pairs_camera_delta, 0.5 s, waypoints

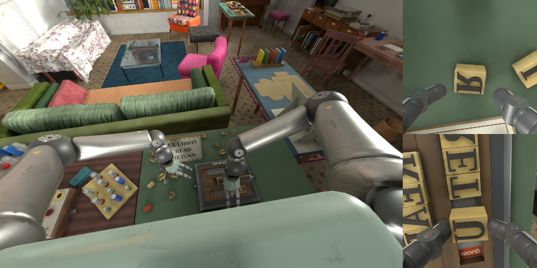R 137 284 693, 2 69 72, 13 71 -69, 33, tips 0 -27 145, 23 92 138, 0 24 147, -23 92 138. L -160 220 769, 2 58 81, -99 -9 9, 47, tips 0 33 145, 23 -102 129, 0 -31 147, -23 -102 129. Base. Head -9 54. Camera 810, 0 -58 -81

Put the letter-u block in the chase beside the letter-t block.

R: position x=+0 y=+2 z=+0 rotation rx=+0.0 ry=-0.5 rz=-0.6 grip=-15 thumb thumb_x=+0 thumb_y=+4 thumb_z=-1 index index_x=+0 index_y=+0 index_z=+0 middle middle_x=+0 middle_y=-6 middle_z=-2 ring ring_x=+0 ring_y=+0 ring_z=+0 | L: position x=+0 y=+0 z=+0 rotation rx=+0.0 ry=+0.1 rz=+0.1 grip=+1 thumb thumb_x=+0 thumb_y=+0 thumb_z=+0 index index_x=+0 index_y=+0 index_z=+0 middle middle_x=+0 middle_y=+0 middle_z=+0 ring ring_x=+0 ring_y=+0 ring_z=+0 | base forward=+0 left=+0 turn_left=+0.0
